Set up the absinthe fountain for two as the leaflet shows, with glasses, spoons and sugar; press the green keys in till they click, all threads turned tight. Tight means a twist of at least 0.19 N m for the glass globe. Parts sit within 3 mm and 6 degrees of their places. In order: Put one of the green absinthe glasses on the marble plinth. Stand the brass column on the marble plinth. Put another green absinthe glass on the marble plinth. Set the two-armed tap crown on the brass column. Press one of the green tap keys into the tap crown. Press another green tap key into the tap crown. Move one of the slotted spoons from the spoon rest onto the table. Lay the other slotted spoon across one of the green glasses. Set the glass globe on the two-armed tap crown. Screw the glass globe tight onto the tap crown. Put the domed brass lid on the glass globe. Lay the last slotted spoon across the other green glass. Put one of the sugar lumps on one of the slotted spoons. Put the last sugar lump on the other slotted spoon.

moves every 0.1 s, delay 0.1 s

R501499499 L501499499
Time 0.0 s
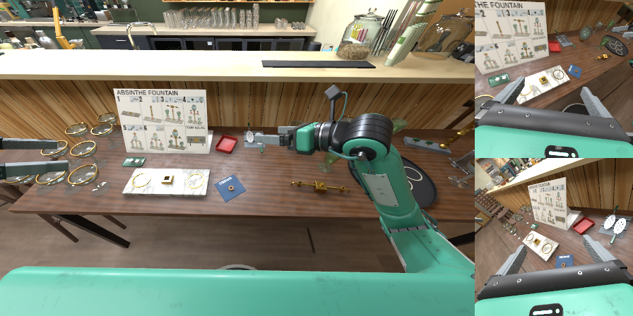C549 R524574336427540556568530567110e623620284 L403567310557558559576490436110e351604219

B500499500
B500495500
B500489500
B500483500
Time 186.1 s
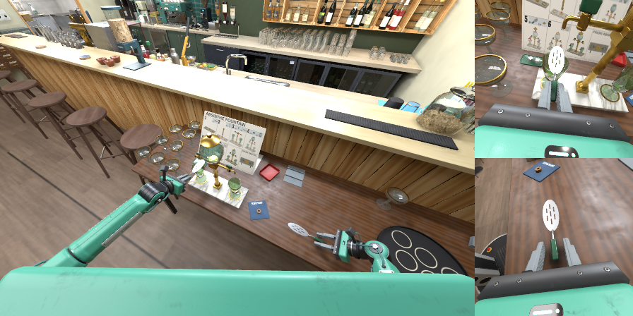C549 R595704301434563541554501584036e605642193 L440669367540552576588500453012e370631246

hold
hold
hold
hold
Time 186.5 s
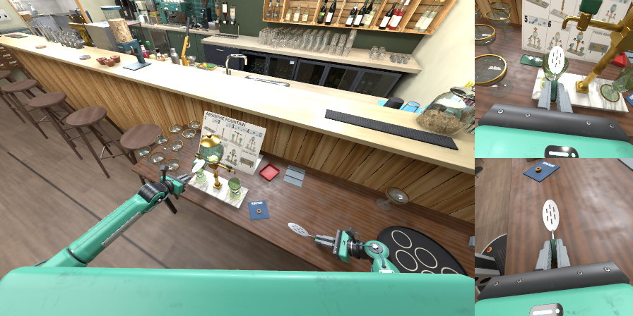C549 R595704301434563541554501584011e605642193 L440669367540552576588500453012e370631246

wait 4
L499499499
L499500499
L499501499
L500501499
L500501499
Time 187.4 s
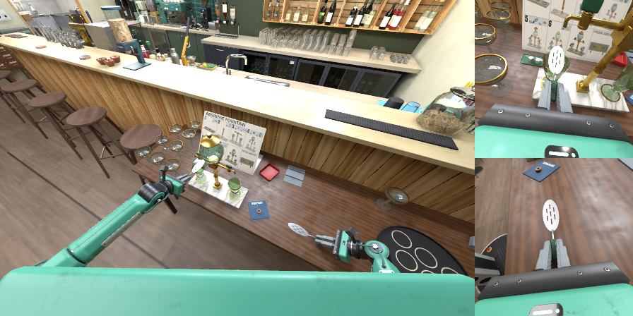C549 R595704301434563541554501584011e605642193 L439670367540552576588500453012e370631246

L500501499
hold
L500500499
L500501499
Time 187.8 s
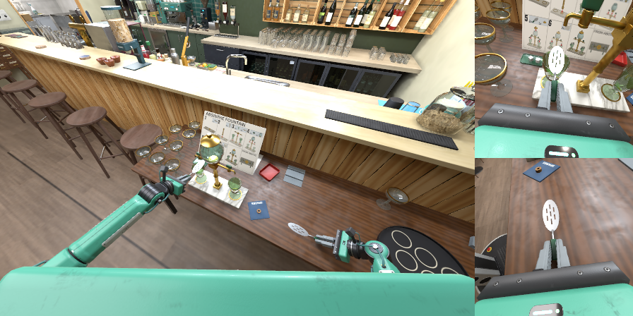C549 R595704301434563541554501584011e605642193 L439670367540552576588500453012e370631246

L500499499
hold
hold
hold
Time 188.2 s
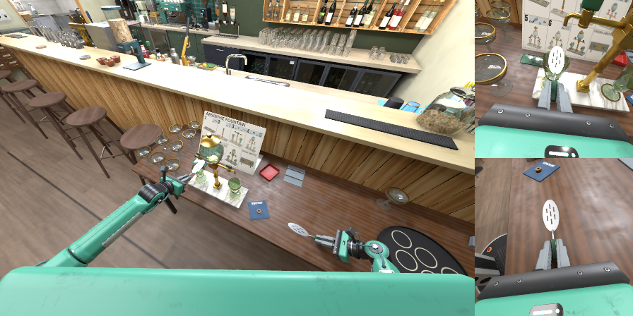C549 R595704301434563541554501584011e605642193 L439670367540552576588500453012e370631246

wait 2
R499491500 L500499499500500500525
R498482502500502500500 L500498498
R496475507500505500500 L498493494
R493469513500508500500 L495486489
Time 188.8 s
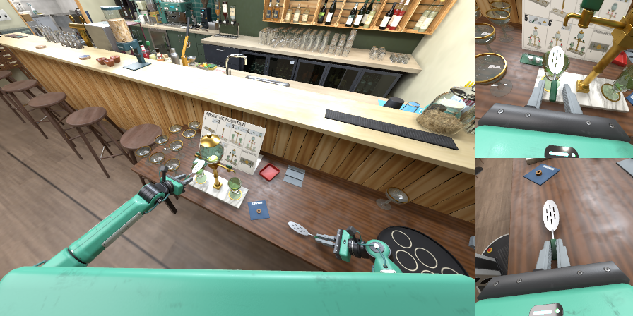C549 R595700302435563542555501584011e605642192 L439670367540552576588500453037e370631246

R489466520500512500500e489504497 L493480485500499500500
R486466526501515500500e483509501 L494475483500499500493
R487471524501514500500e484509504 L498470485501497499500
R489478519500511500500 L501469490501496499500
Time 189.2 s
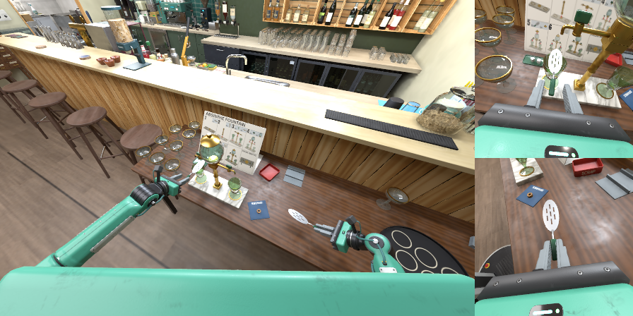C549 R591686311443563553568500573011e602643191 L437662362539552576589500454034e366628241

R494488511500506501500 L502471494
L499474498
L495481500500502500500
L493488500499504500500
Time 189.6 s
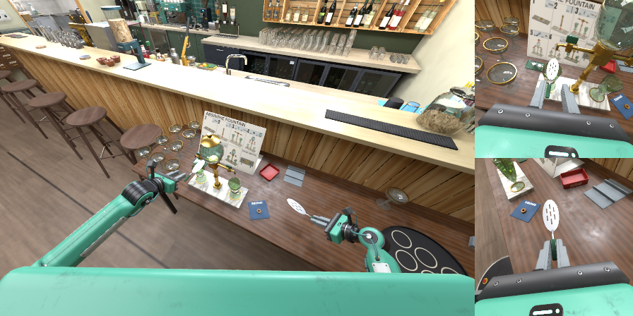C549 R588680316449563558575501566011e598645193 L437650359537551578590500457030e365627239

L495494499499504500500
R500499499
L500499499
hold
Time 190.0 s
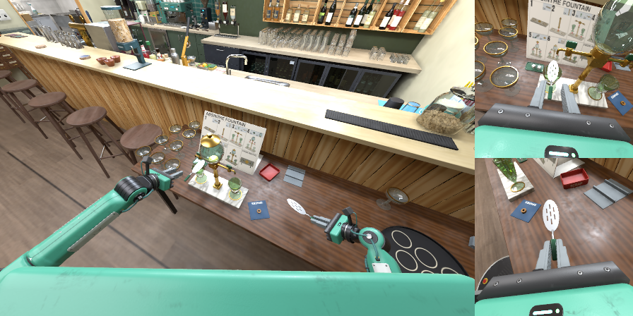C549 R588680316448563558575501566011e599645192 L435647359540552575588499453030e360621241

hold
hold
B500501499
B500505497
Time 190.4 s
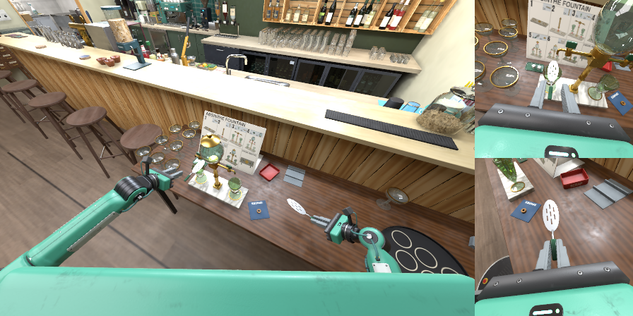C549 R588680316448563558575501566011e599645192 L435647359540552575588500453030e360621241

B500511493
B500517490
B500522486
B501528483
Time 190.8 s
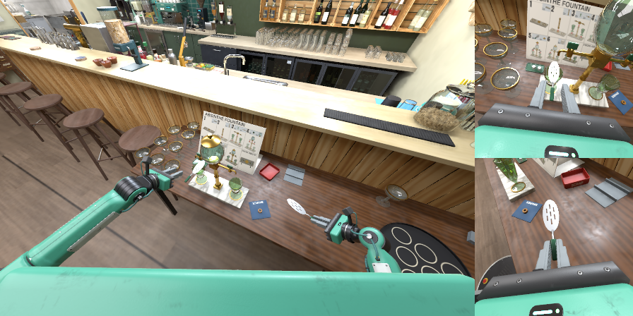C549 R587681316448563558575501566011e599645193 L435647359540552575588500453030e360621240

B501533479
B501538476
B501543473
B502548470
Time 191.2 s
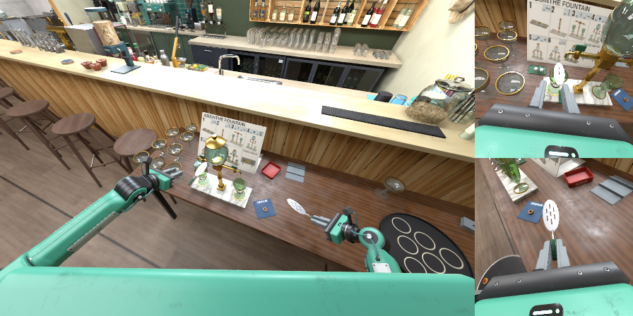C549 R587680316448563558575501566011e601645193 L435647359540552575588500453030e362621239

B502552467
B502555465
B502559462
B502563460
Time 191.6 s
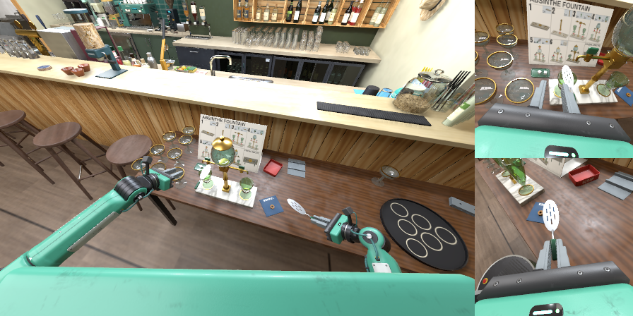C549 R587680316448563558575501566011e602645194 L435647359540552575588500453030e363621239

B503565459
B503567458
B503569457
B503571455
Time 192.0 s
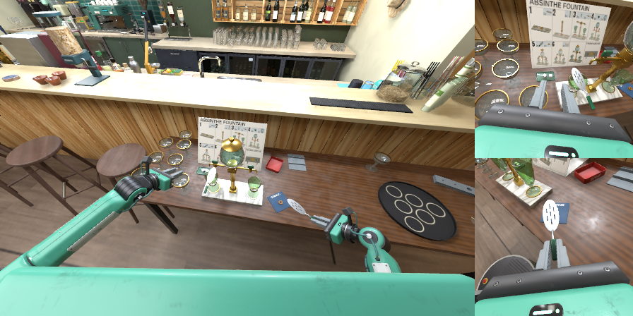C549 R588680316448563558575501566011e603645194 L435647359540552575588500453030e364621239

B503573454
B503574453
B504573454
B504573454
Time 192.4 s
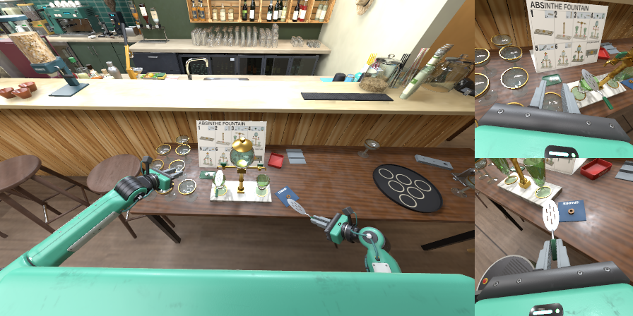C549 R588680316448563558575501566011e603645195 L435647359540552575588500453030e364621239

B503572455
B503572454
B503570455
B503568457
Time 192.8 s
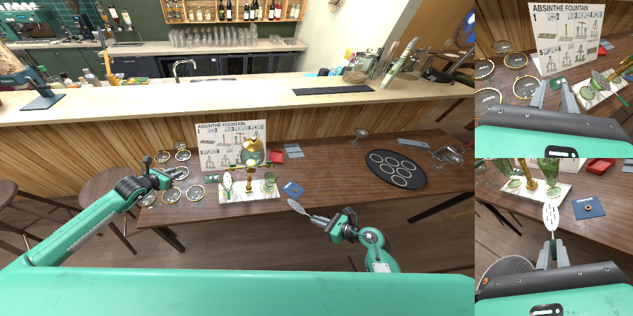C549 R588680316448563558575501566011e603645194 L435647359540552575588499453030e364621239

B503566459
B503562461
B502559462
B502557464
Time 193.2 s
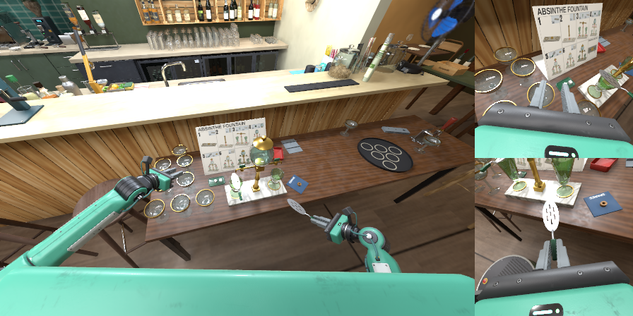C549 R588680316449563558575501566011e603645194 L435647359540552575588499453030e364621239

B502552467
B502549470
B501544472
B501538475
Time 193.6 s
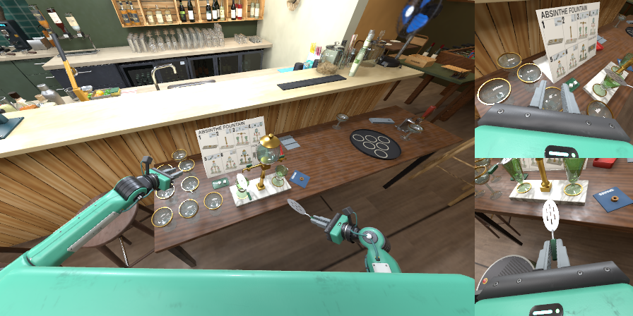C549 R588680316449563558575501566011e602645194 L435647359540552575588499453030e363621239

B501533479
B500529483
B500523485
B500518488
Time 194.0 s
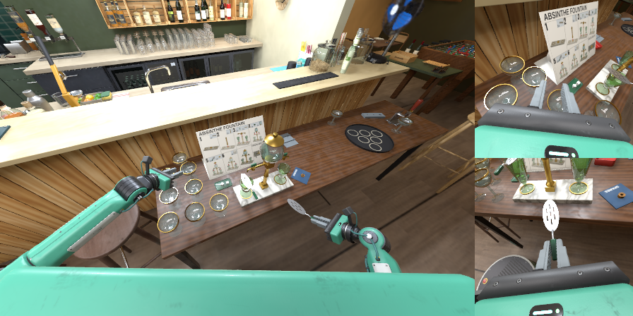C549 R588680316448563558575501566011e600645193 L435647359540552575588499453030e362621240

B500512492
B500506496
hold
hold
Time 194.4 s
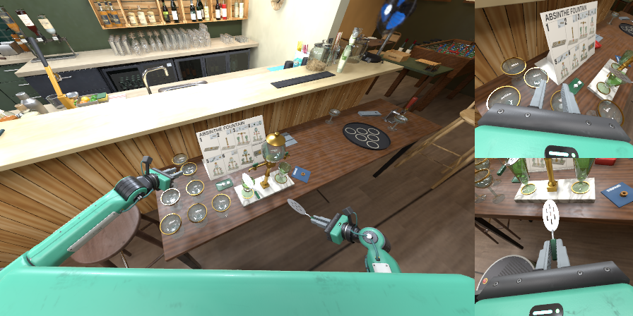C549 R588680316449563558575501566011e599645192 L435647359540552575588499453030e361621241

hold
hold
hold
R498492510500502500500 L509507502498502501500
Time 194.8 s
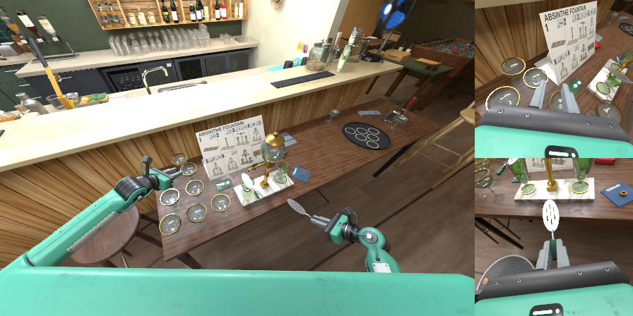C549 R588680316448563558575501566011e599645192 L435647359540552575588500453030e360621241

R497484522500505500500 L520516506495505503500
R496478533500506500500 L529523511493508504500
R494475541501507500500e496514536 L535527514492509505500
R493475545501508500500e492515542 L538526514492510506500
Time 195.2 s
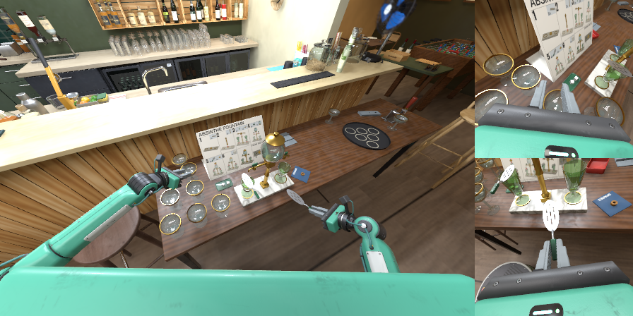C549 R586673327453563561580501560011e599648200 L444655363544559567584500446030e364624249

R492477546501508500500e490514545 L540525513492511506500
R491482546500508500500e488512546 L539526512493511505500
R490487546500509500500e483511546 L540527512494512505500
R489494540501509499500 L539528512495512505500
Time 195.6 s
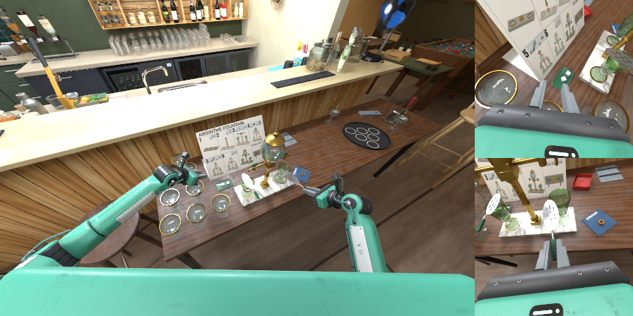C549 R582665348461563567587501550011e595654218 L461667369548570553574500433030e375629265

R490499529501508499500 L536528512495512505500
R495500514 L533530509496512504500
R499498503 L530530507498512504500
L524528505498510503500
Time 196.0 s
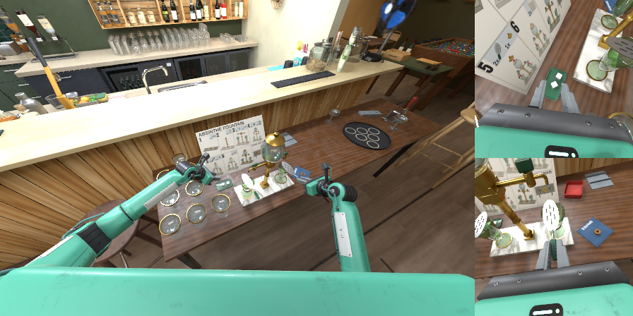C549 R579664358468563571591500542011e588656230 L477681374551577538560500420030e389633279

L519522504499508502500
L510513502500505501500
hold
hold
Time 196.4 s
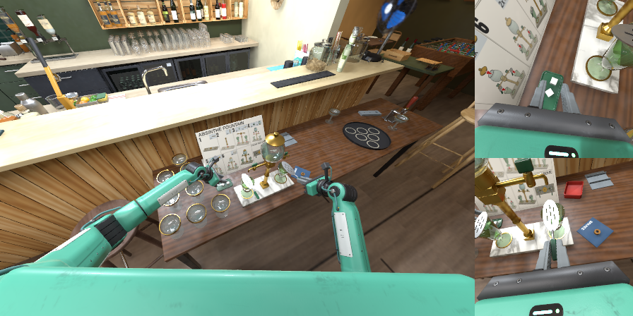C549 R579664358467563571591500542011e588656230 L484689376553579532552500414030e397634285

hold
hold
hold
R498502505 L502505500499501500500
R496504512 L505512501499502500500
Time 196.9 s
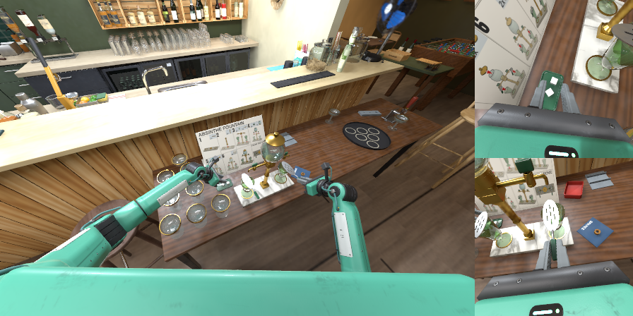C549 R579664358467563571591500542011e588656230 L484689376553579532552500414030e397634285

R495507515 L508516503500503500500
R495509515500501500500 L509518503
R496507512 L509518502500501500500
R497505506 L508516502500501500500
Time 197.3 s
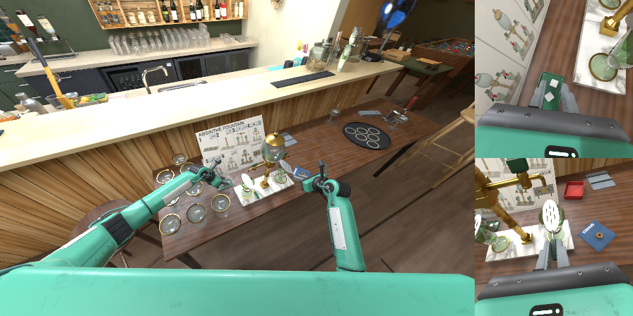C549 R578667364468563571591500542011e587657235 L487696377554579530549500413030e402635287

R499502502 L506512502
R500500500 L504509501
L502505500
hold
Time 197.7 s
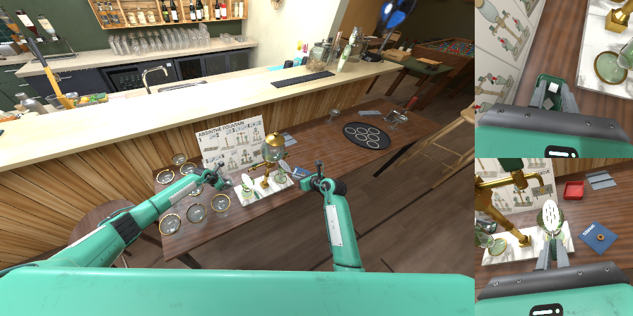C549 R577669367468563571591500541011e586657237 L490702378554579529548499412030e407636288

hold
L500502500
L500502500500500501485
hold
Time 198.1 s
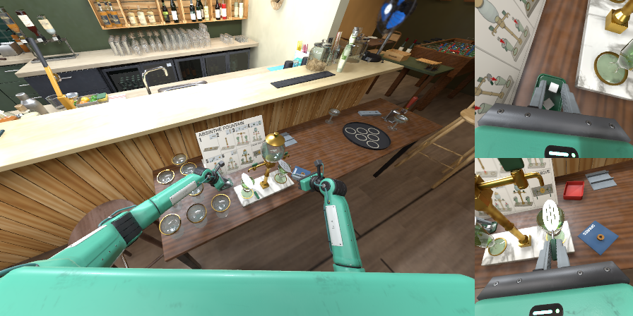C549 R577669367468563571591500541011e586657237 L490702379554579529548499412030e407636289

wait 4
R499499499
hold
R499500499
R499501499
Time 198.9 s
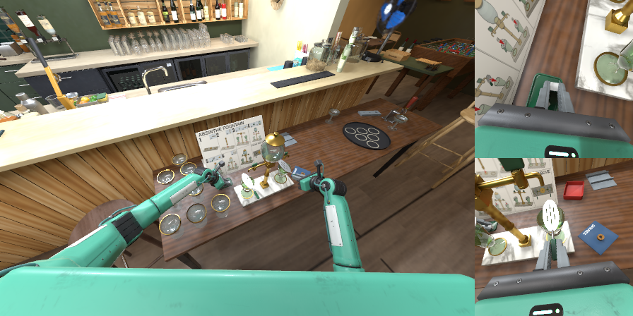C549 R577669367468563571591500541011e586657237 L490702379554579529548499412016e407636289

L499502499
R499500500
R500501500
R500501499
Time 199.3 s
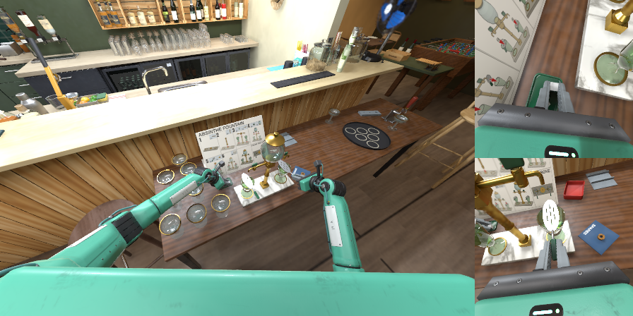C549 R577670367468563571591500541011e586657237 L490702379554579529548499412016e407636289

R500499499 L500499499500500500500
hold
hold
hold
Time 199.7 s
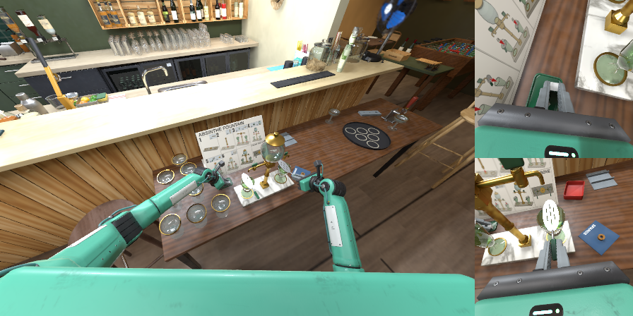C549 R577670367468563571591500541011e586657237 L490702378555579529548499412016e407636289

hold
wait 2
R501499498
R501499497
hold
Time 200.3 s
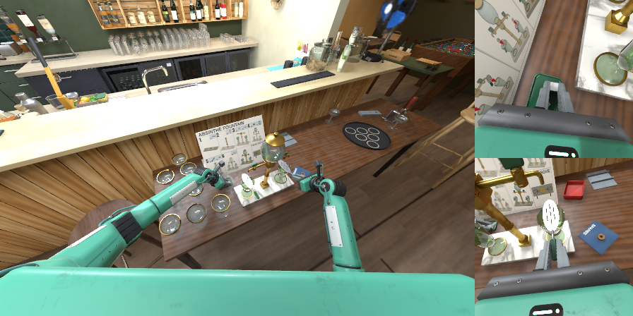C549 R577670366468563571591500541011e586657237 L490702378554579529548499412016e407636289

hold
hold
R500499499500500500525 L500491499
R500498498 L500482498
R502490493 L499471496
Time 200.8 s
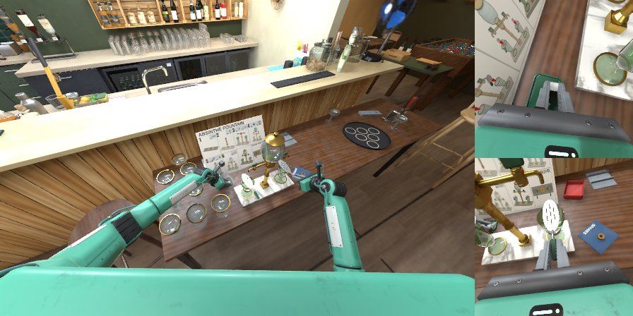C549 R577670366468563571591500541012e586657236 L490701378554579529548499412016e407636289

R505481487 L499464492500501500500
R504476481499500500500 L497459484500502500500
R498477478497500499493 L496460476500503500500
R485482476494502497500 L494464468
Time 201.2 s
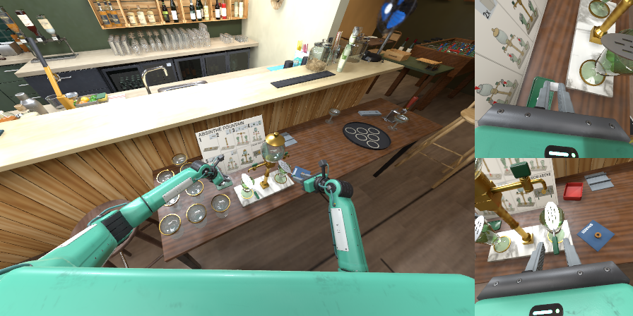C549 R578663361468563571591500541036e588656233 L489686374554579528547499412016e399633288

R471489476491503496500e482504499 L492471463500502499500
R459493476488504495500e474505505 L490477458
R454495478487504495500e472505512 L489483455
R451494481487504495500e492501521 L488488453500501500500
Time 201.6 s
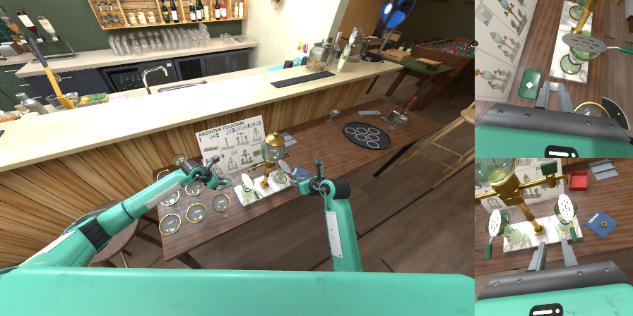C549 R567658351475573563593500537029e582658232 L486673359556579527544499410016e387630281

R451491484486505495500e533491536 L487491452
R454490487486505495500e547483552 L487493453
R456490489487505496500e526483558 L488495454
R454487493487505497500e499486560 L487496453
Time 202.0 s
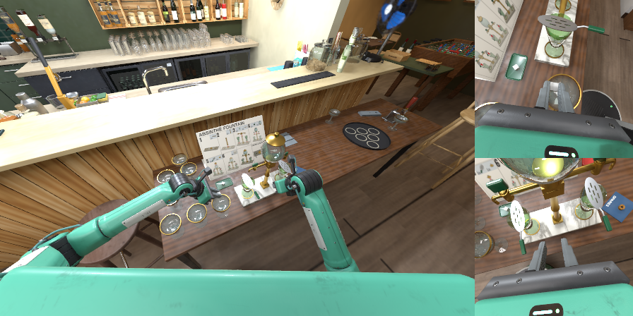C549 R546655345485586549595500530029e590655246 L480669339556579527544500410016e375628268

R451483497487505497500e484484563 L485495454
R451482503488506497500e480479564 L486495462500499500500
R452483507489506498500e478474563 L490495470
R455486512491506499500e478472557 L496497484
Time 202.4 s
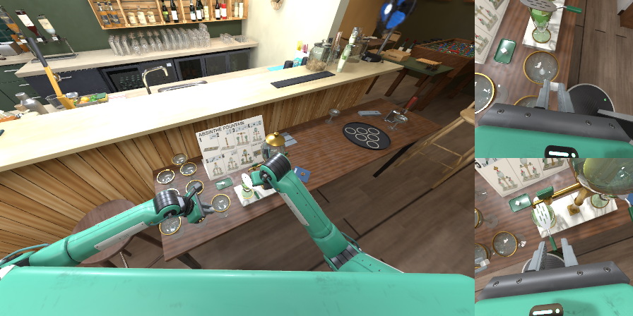C549 R525648344493594533598500521029e586647273 L474667320555579527545500410016e365623255

R457489517493507499500e478469553
R459496522495507500500e480468546 L501499499
R459504525497507501500e482468540 L501499499
R463514526500507501500e485470533
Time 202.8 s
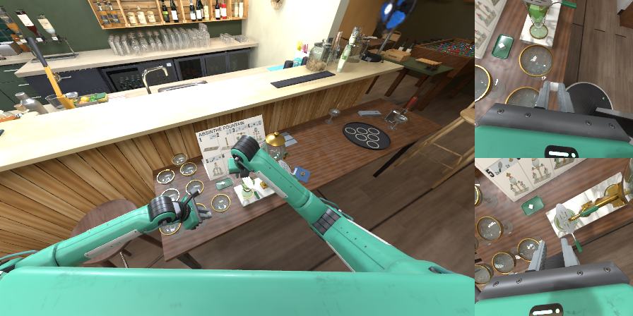C549 R505644351498597523599499510029e576634296 L473666316555579527545499411016e363621252

R467524526503507501500e489472527
R474533523505506501500e493476520
R480539520506505501500e494482515
R483544517507504502500e490493506
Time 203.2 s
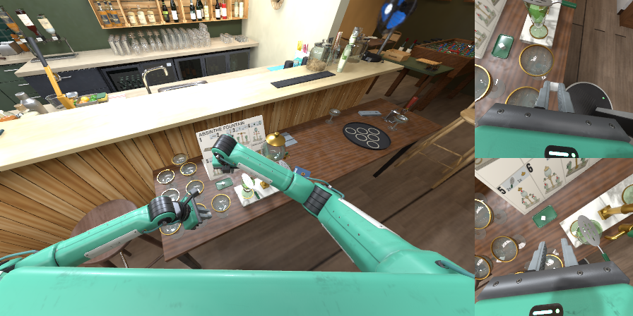C549 R491654363501597526600499500029e571622308 L473666315555579527545499411016e363621252

R485548513507503502500e488499502
R487550509508503501500e488498502
R490548507508503501500e487495504
R493543505506502501500e487496503
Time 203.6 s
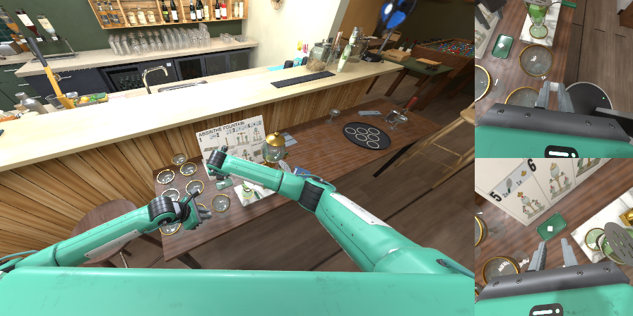C549 R484675369503594535600499493029e566619311 L473666315555579527545499411016e363621252

R496533503505501501500e489498502
R498518500e493499501
R500505499
hold
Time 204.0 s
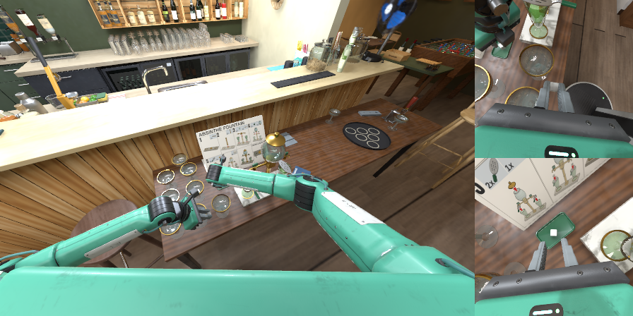C549 R482689371504591542600500491029e562617312 L473666315555579527545499411016e363621252

R501499498500500500500
hold
R500499499
hold
hold
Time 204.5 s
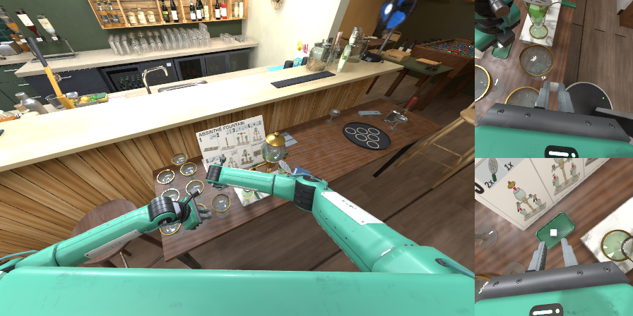C549 R481689371504591542600500491029e562618312 L473666315555579527545499411016e363621252

L502500499
hold
hold
hold
R501505503500499500500
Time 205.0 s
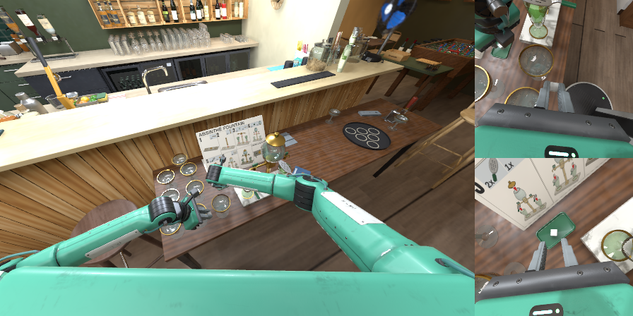C549 R481689371504591542600500491029e562618312 L473667316555579527545499411016e363621252

R502511508
R502515510501498500500 L501499499
R502517510
R502517509
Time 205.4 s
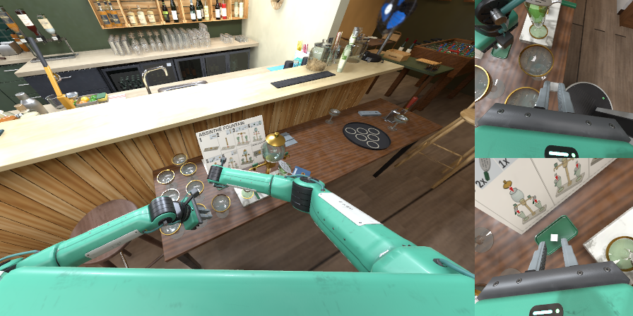C549 R482695375503591542600500493029e560618311 L473667315555579527545499411016e363621252

R501516507
R501513505
R501510503
R501505501500499500500
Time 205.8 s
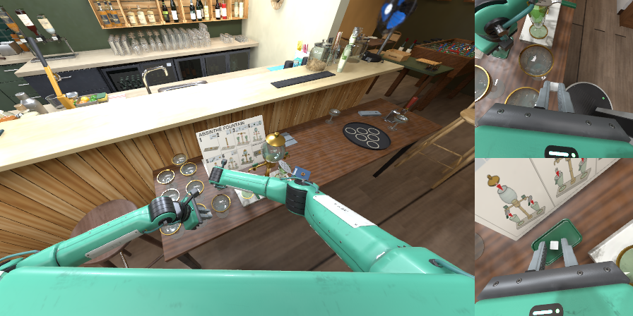C549 R482702378503591542600500493029e555620310 L473667315555579527545499411016e363621252

hold
hold
R501499499500500501485
hold
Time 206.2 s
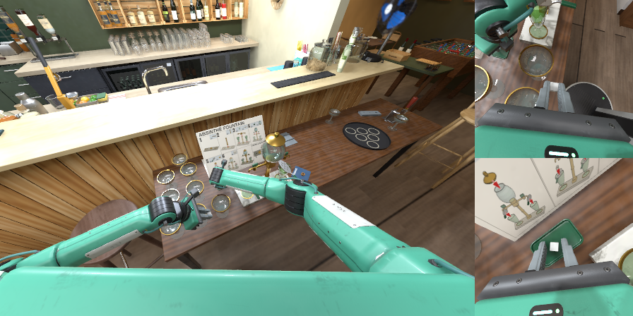C549 R482703379503591542600500494028e554620309 L473667315555579527545499411016e363621252

hold
hold
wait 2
R501490499
R501480499
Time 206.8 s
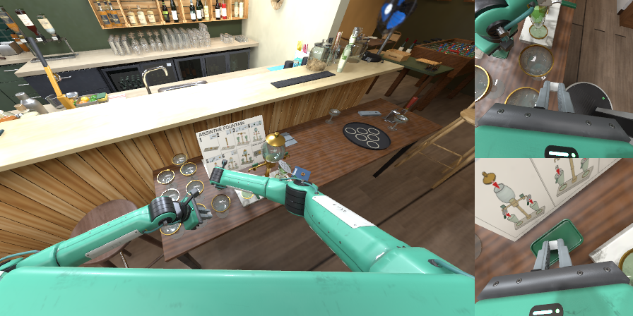C549 R482703378502591542600500494015e555620309 L473667316555579527545499411016e363621252

R503470498
R506462496500499500500
R508454494500497500500
R510453491500497499500
